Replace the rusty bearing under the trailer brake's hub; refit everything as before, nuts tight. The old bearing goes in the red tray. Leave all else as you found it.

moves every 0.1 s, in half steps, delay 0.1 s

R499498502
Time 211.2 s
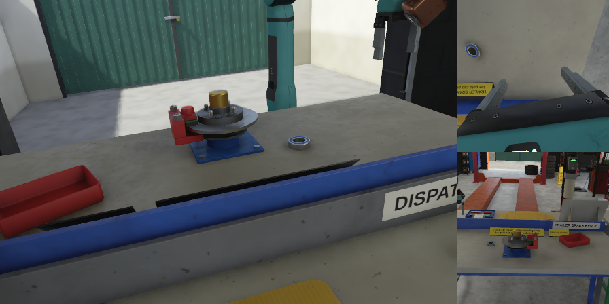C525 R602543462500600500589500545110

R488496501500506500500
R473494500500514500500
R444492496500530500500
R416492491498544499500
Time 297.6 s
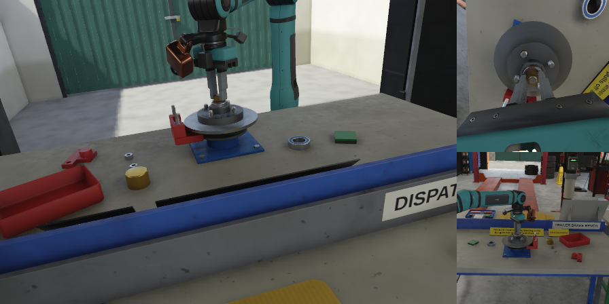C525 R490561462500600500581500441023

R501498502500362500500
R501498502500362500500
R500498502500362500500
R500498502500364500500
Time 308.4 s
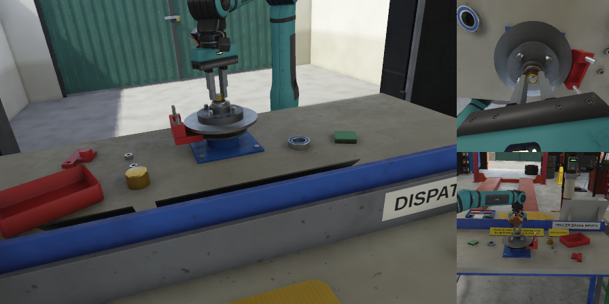C525 R490561462500600500417500444023

R502496501500376500500
R501496501500368500500
R501496502498368501500
R501496502498368501500
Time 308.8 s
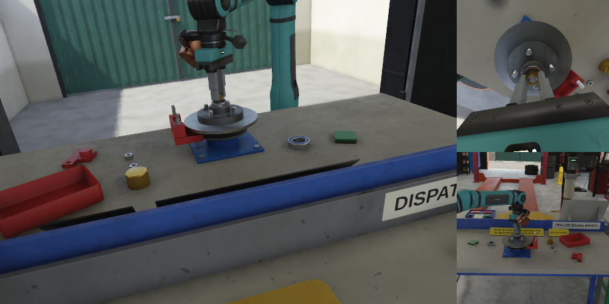C525 R490561462500600500463500407023

R500496502498368500500
R502496502500368500500
R502496502500368500500
R501496503500368500500
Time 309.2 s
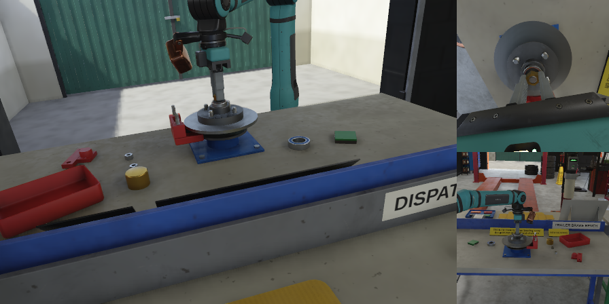C525 R490561462500600500541500409023

R500496503500368500500
R500496503500368500500
R502496503500368500500
R501496504500368500500
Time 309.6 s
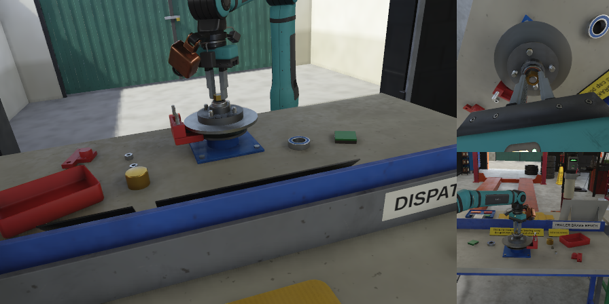C525 R490561462500600500594500465023

R501496504500368500500
R500496504500368500500
R501496502500368500500
R501496503500368500500
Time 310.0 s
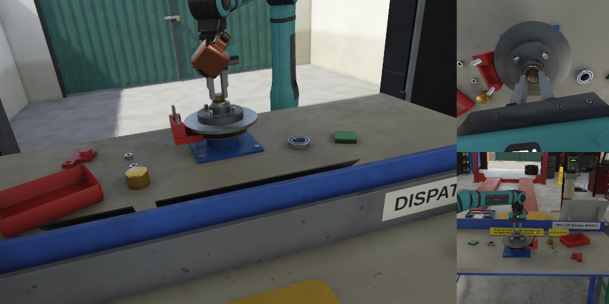C525 R490561462500600500590500543023

R500496503500368500500
R500496503500370500500
R499496503500388500500
R501496502500414500500
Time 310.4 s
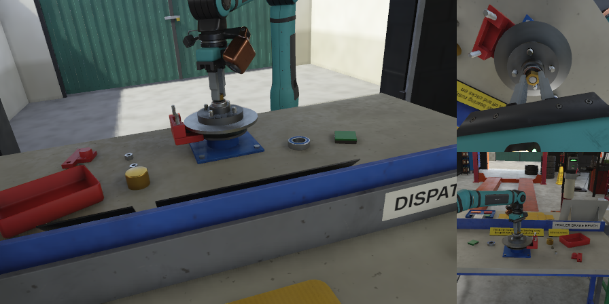C525 R490561462500600500533500595023

R500496502500450500500
R500496502500478500511
R500496502500494500500
hold
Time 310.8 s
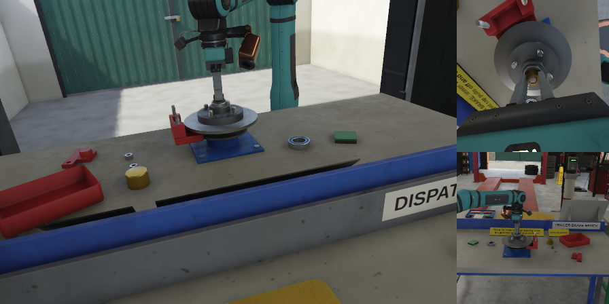C525 R490561462500600500494500600024

hold
R502498504500508500500
R502498504500544500500
R502498502500588500500
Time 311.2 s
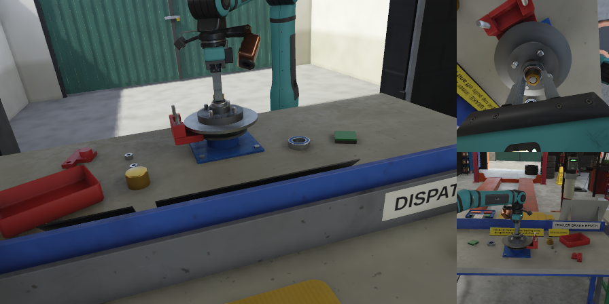C525 R490561462500600500496500600034

R500498502500620500500
R500498502500630500500
R501498504500632500500
R502498503498632501500
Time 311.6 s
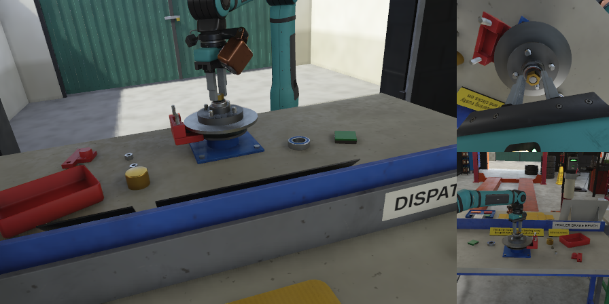C525 R490561462500600500560499580034

R500498503499632501500
R500496503499632502500
R501496503500632500500
R501496502500632500500
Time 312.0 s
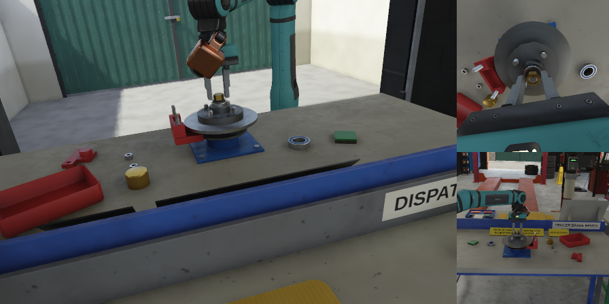C525 R490561462500600500599500513034

R500498502500632500500
R500498502500632500500
R501498502500632500500
R502498503500632500500
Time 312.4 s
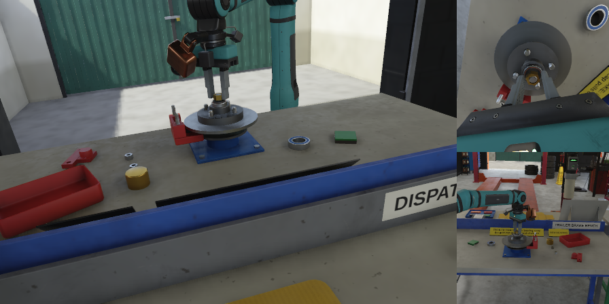C525 R490561462501600500579500438034

R500498503500632500500
R500498503500632500500
R501496503500632500500
R502496502502632500500
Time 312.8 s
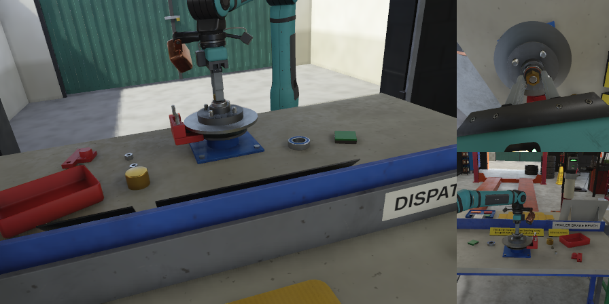C525 R490561462501600500511500401034

R502496502502632500500
R500498502500628500500
R501498502500610500500
R501498504500586500500
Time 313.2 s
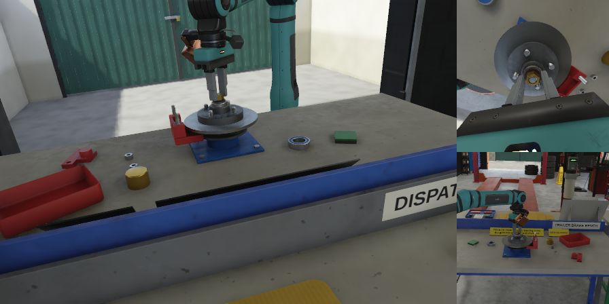C525 R490561462500600500437500422034

R500498503500552500500
R500498503
hold
R501496503500500500466
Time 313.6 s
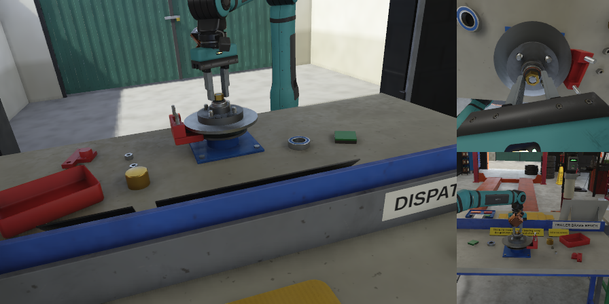C525 R490561462500600500417500445034

hold
hold
hold
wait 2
R501496503500454500500
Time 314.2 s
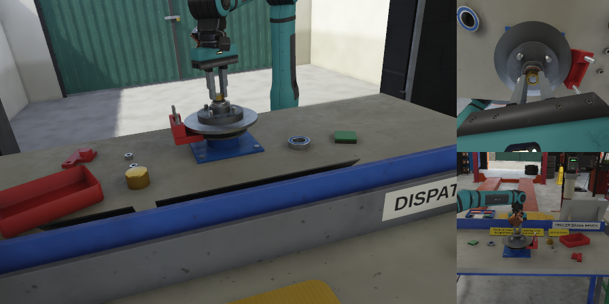C525 R490561462500600500417500445023

R501496503500406500500
R502496501500370500500
R501496501500362500500
R501496502500362500500
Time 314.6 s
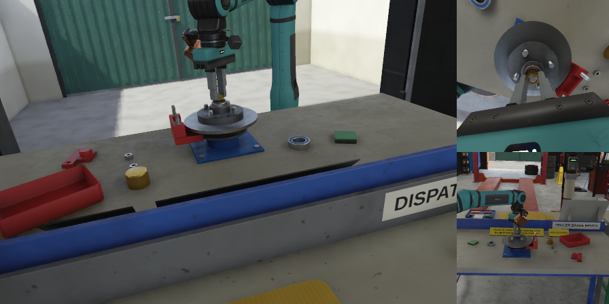C525 R490561462500600500447500415023

R501494502500362500500
R500494502500362500500
R502494502500362500500
R501494502500362500500
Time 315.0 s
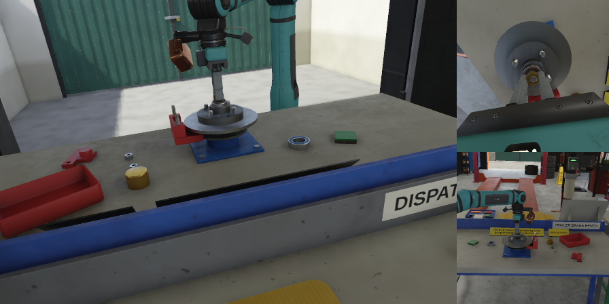C525 R490561462500600500527500404023

R501494503500362500500
R500492503500362500500
R500492503500362500500
R502492504500362500500
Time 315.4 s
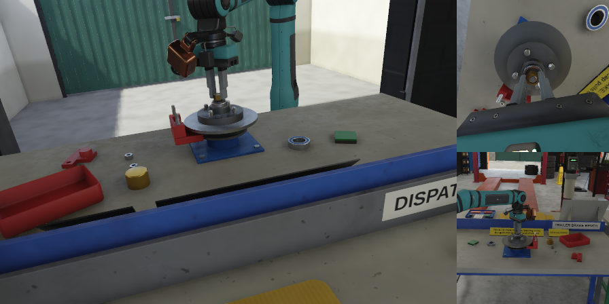C525 R490561462500600500594500465023

R501492504500362500500
R500490504498360500500
R501490504500360500500
R501490503500362500500
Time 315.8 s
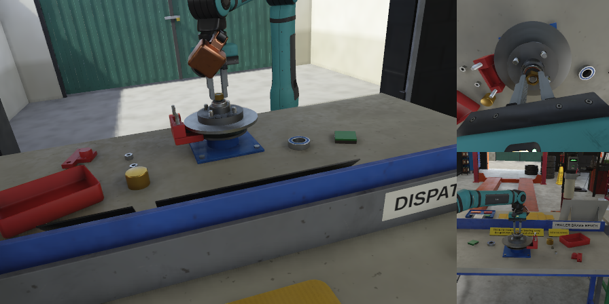C525 R490561462500600500593500536023

R501490503500362500500
R500490503500362500500
R499488503500362500500
R499488503500362500500
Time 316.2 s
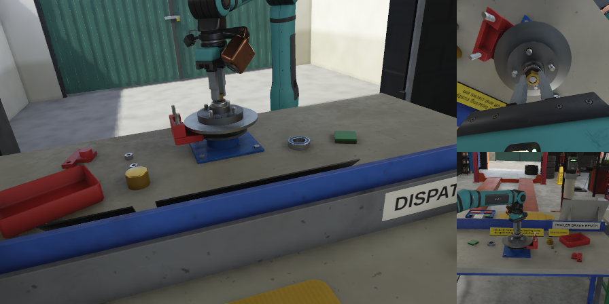C525 R490560462500600500535500594023

R500488502500370500500
R500488502500408500500
R499488502500452500500
hold
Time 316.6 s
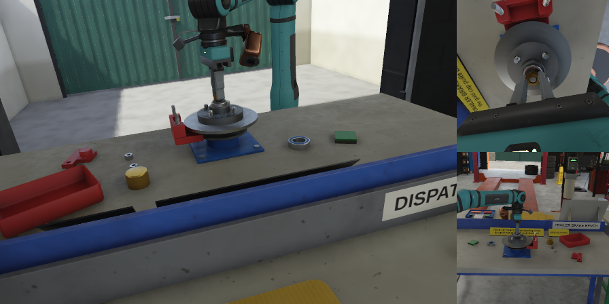C525 R490560462500600500461500592023

hold
hold
hold
hold
R501482503
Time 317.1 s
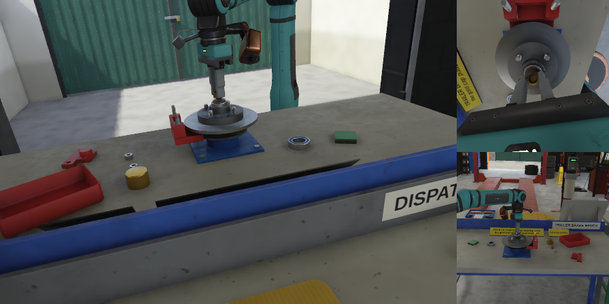C525 R490559462500600500455500589023

R504464504
R524452510
R552456517
R586476525
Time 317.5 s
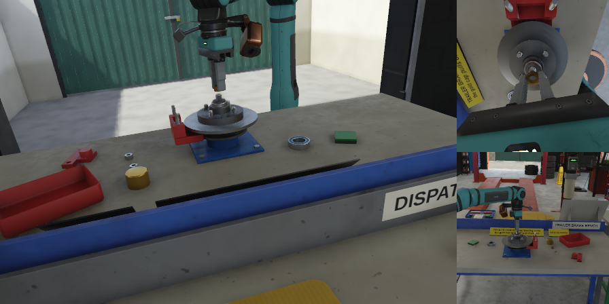C525 R491554463500600500455500589023

R610500530
R622520534
R624530534
R624536534
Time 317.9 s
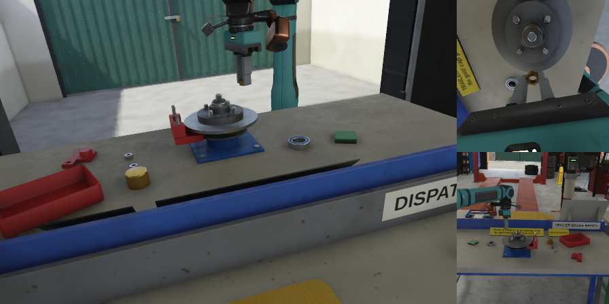C525 R510554467499600500455499589023

R624540534
R623542535
R621544535
R620546534
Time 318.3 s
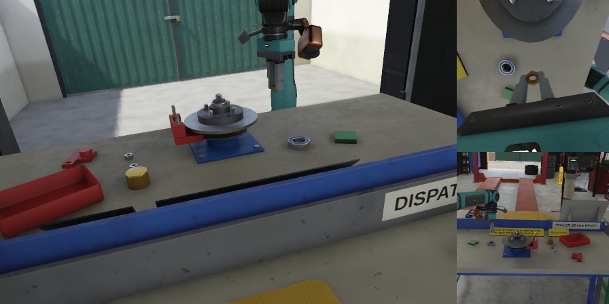C525 R534562474499600500455499589023

R621550532499500497500
R620552534
R618554533
R616558532
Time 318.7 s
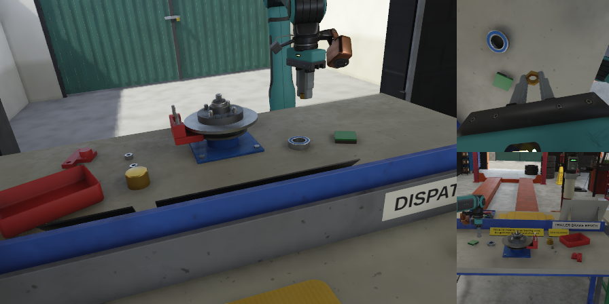C525 R552570478499600500455500589023

R614562531
R611568529
R601572526
R581570521
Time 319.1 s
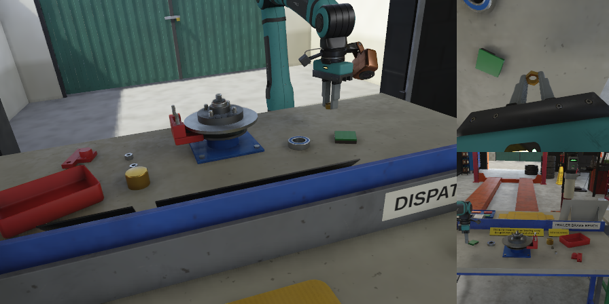C525 R571582483499600500455500589023

R557564516
R530550511
R513536505
R503520504
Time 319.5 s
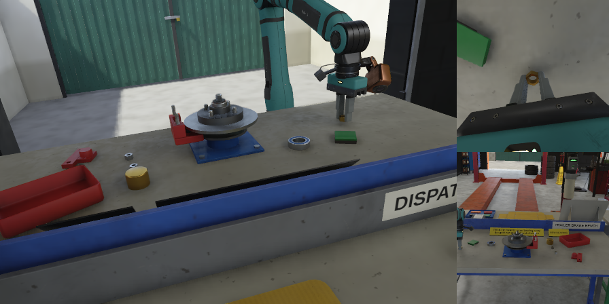C525 R581592486500600500455500589023

hold
R499500502
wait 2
R499500502500500500514
hold
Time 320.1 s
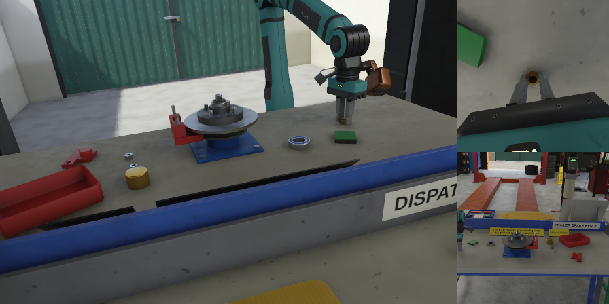C525 R581594486500600500455500589023

hold
hold
R499490502
R497474501
R484452496
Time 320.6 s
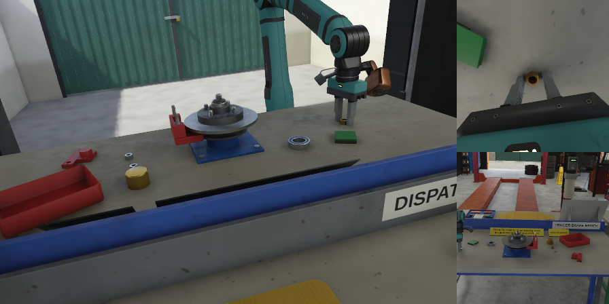C525 R581594486500600500455500589037

R462432490500502500503
R434422485500504500505
R412424479500506500500
R396432476500508500504
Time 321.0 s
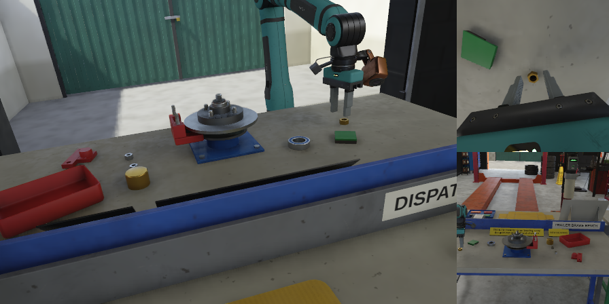C525 R576584484500600500456500590042

R389438472499508502500
R385444472499508502503
R384448471499506502500
R382450471499506502503
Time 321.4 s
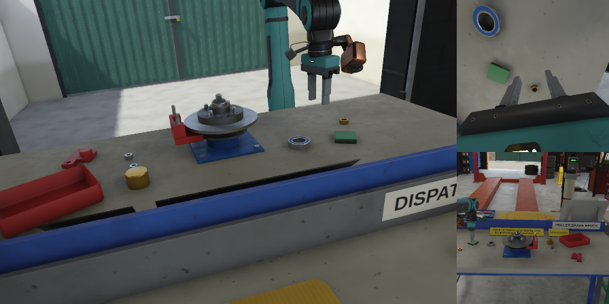C525 R558573480501600500460500592049

R380452470499508502500
R378454470501508503504
R378456472501508503500
R379460470499508502503
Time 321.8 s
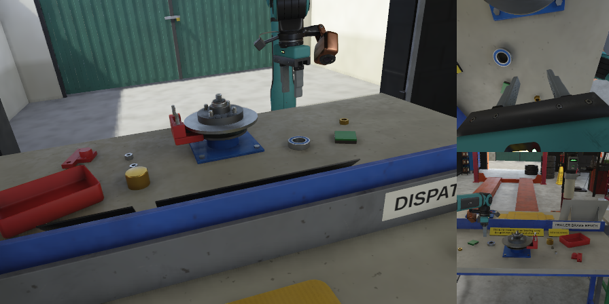C525 R537565475501600500464501593056

R379462471499508502500
R377464470499508502504
R375464471501508503500
R377470471501508503500
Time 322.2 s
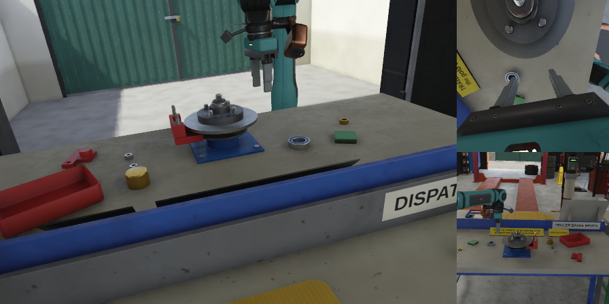C525 R516558469501600500469501595063

R383474472499508502500
R399484474499506502504
R422494482499504502500
R451502489
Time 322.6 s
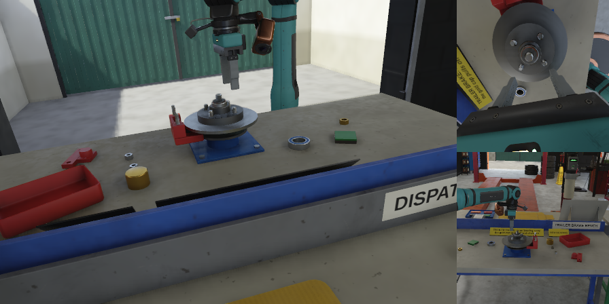C525 R496554464501600500473501596067

R476502496499502502500
hold
hold
hold
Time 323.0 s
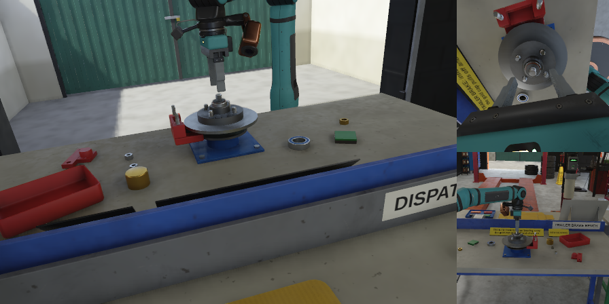C525 R490554462500600500474500597067

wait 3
R501514502
R501532502
R501556502
R501568502
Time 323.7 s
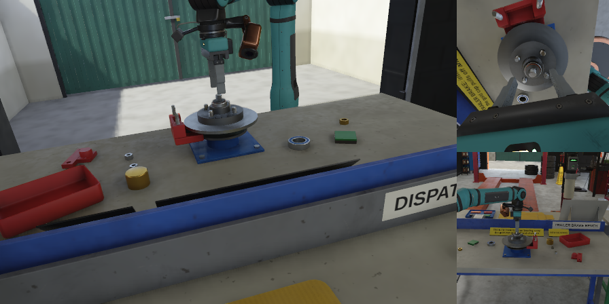C525 R490557462500600500474500597067

R501564502
R501548502
R501524502
hold
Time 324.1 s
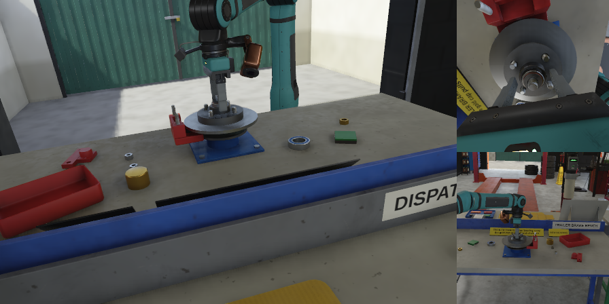C525 R490568462500600500474500597067

R499500502
hold
R499498504500500500460
R501498504500500500460
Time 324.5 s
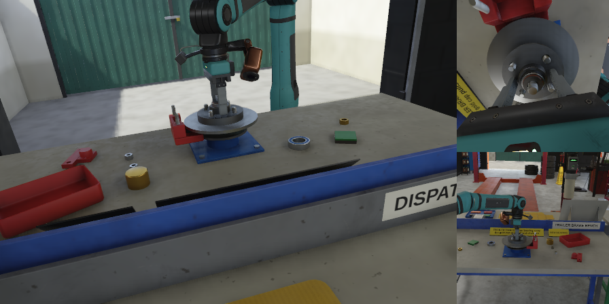C525 R490569462500600500474500597067

R501496502500500500460
R501496502500500500490
R501492502500500500490
R501482502500500500490
R501470502
R501456502
R501438504
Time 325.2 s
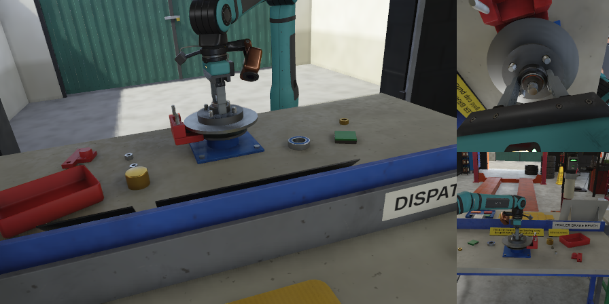C525 R490569462500600500474500597054

R501422504
R501414504
R499394502
R499396502
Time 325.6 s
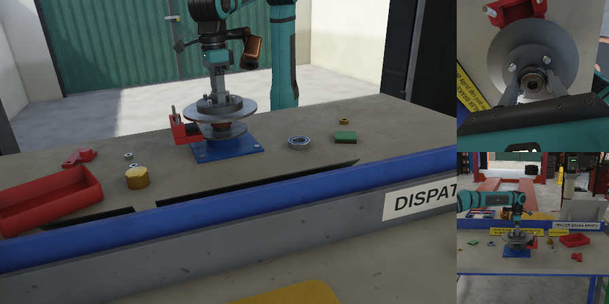C525 R490561462500600500474500597054

R501400502
R512416509
R532424519
R555434533
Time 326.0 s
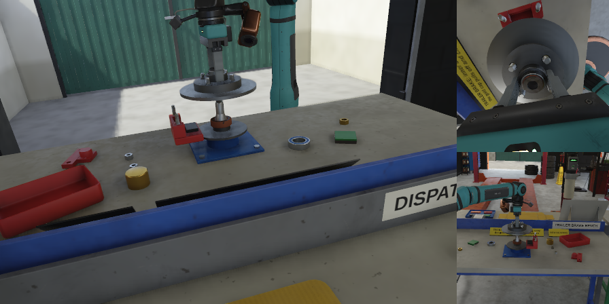C525 R490547463500600500474500597054

R577448547
R587466554
R593480555
R593492555
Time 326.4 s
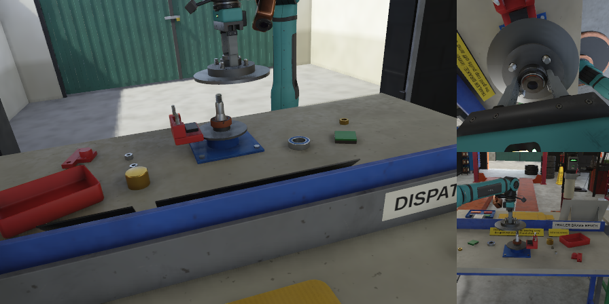C525 R501540469500600500475500597054

R592502553
R587512554
R586520552
R582530549
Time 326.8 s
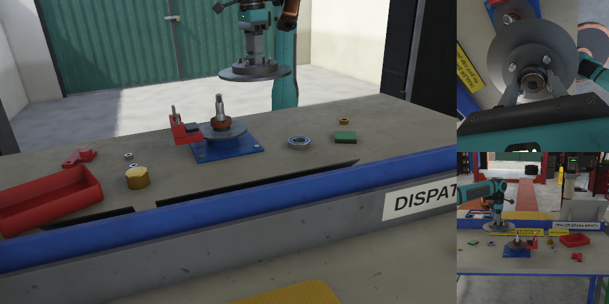C525 R517543478500600500475500597054

R579538546
R571550544
R564558540
R555566535
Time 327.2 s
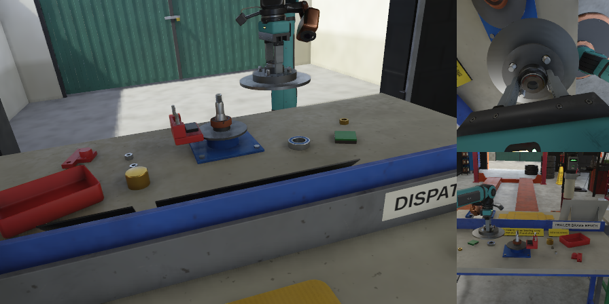C525 R531552486500600500475500597054

R547574527
R536578522
R526580517
R515574512
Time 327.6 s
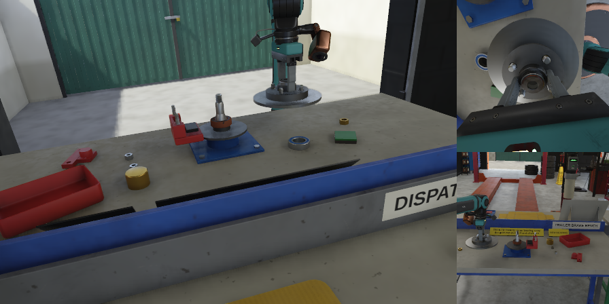C525 R539568491500600499474500597054

R510560509
R505542503
R501526502
R499510502
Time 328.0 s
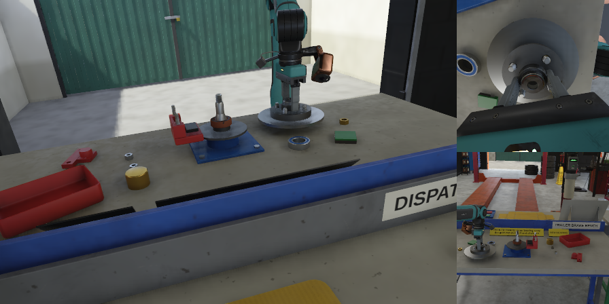C525 R542582492500600500474500597054

hold
hold
hold
hold
R501500502500500500513
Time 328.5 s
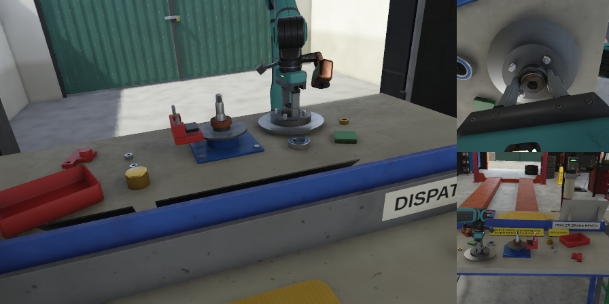C525 R542586492500600500474500597054

hold
hold
hold
R499498502
R499482502
